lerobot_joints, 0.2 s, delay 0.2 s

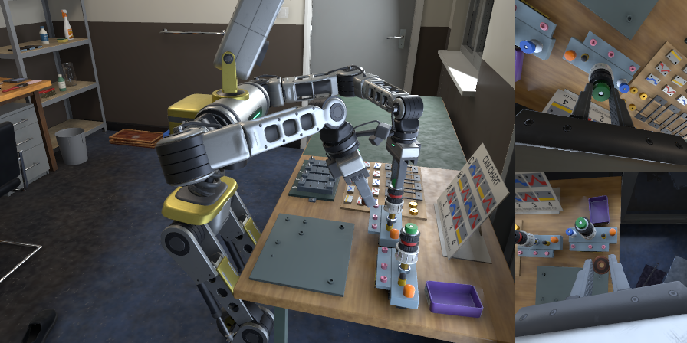R joints 131 67 -114 120 -86 72 38, 447 -252 279, 45 12 -88, 26 -96 0, 25. L joints 100 14 -97 73 -79 89 -101, 509 42 186, 0 0 -100, -36 93 0, 27. Torso joints 357. Base. Camera 472 -1044 703, -29 86 -43, 95 32 -2
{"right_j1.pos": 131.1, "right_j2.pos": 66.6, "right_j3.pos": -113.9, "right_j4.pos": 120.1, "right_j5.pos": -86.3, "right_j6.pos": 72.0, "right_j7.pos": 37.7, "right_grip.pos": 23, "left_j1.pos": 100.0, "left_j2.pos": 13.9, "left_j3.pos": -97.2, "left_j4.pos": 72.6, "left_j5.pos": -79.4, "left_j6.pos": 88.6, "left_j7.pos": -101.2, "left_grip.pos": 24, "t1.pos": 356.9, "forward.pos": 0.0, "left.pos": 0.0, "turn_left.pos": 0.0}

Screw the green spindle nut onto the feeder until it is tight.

{"right_j1.pos": 131.1, "right_j2.pos": 66.5, "right_j3.pos": -113.9, "right_j4.pos": 120.0, "right_j5.pos": -86.2, "right_j6.pos": 72.1, "right_j7.pos": 37.7, "right_grip.pos": 12, "left_j1.pos": 99.2, "left_j2.pos": 14.2, "left_j3.pos": -95.8, "left_j4.pos": 72.8, "left_j5.pos": -80.6, "left_j6.pos": 89.3, "left_j7.pos": -154.8, "left_grip.pos": 17, "t1.pos": 356.4, "forward.pos": 0.0, "left.pos": 0.1, "turn_left.pos": 0.0}
